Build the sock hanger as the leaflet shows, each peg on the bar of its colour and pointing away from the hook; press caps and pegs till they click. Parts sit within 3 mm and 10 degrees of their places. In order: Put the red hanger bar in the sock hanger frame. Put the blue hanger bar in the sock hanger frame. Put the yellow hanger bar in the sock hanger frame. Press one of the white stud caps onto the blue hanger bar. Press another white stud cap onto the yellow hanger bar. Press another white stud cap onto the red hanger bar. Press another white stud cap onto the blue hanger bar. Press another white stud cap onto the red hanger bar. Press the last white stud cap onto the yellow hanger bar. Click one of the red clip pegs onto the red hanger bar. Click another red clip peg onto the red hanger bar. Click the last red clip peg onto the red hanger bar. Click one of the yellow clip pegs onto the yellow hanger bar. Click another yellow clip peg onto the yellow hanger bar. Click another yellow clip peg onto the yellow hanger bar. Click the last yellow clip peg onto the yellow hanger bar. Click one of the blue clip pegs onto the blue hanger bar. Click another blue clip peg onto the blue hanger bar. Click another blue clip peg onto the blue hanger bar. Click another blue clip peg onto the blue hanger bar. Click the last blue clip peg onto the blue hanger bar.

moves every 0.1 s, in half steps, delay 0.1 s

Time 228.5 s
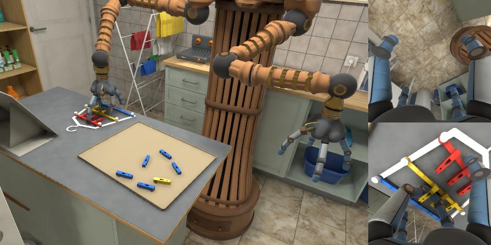C530 R405666559500600500416500554008t500486678i615500677m500514678r384500677e417530640 L627638433500600500405500533195t500610679i610500679m500390679r390500679e549576500

R503510502
R502510501
R502510501
R503510502
R503510502
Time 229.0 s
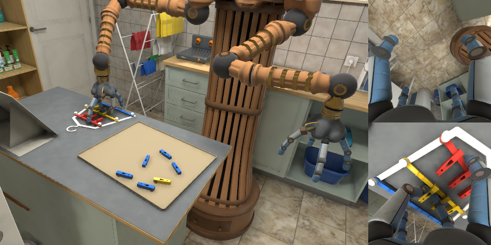C530 R405669559500600499416500554008t500486678i617500675m500514678r384500677e417533640 L627638433500600500405500533195t500610679i610500679m500390679r390500679e549576500

R503508502
R503506502
hold
hold
R503502502t500511493i497500502m500483490
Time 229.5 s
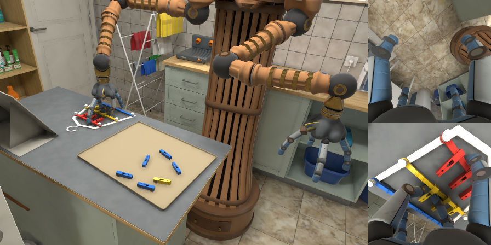C530 R405670559499600499416500554008t500487678i620500674m500514678r384500677e417534640 L627638433500600500405500533195t500610679i610500679m500390679r390500679e549576500

R503498502t500504498i499500501m500494497
Rt500499500i499500500m500501500
R503496502t500499500i499500500m500501500
R503494502t500498500m500502500
R502490501t500498500
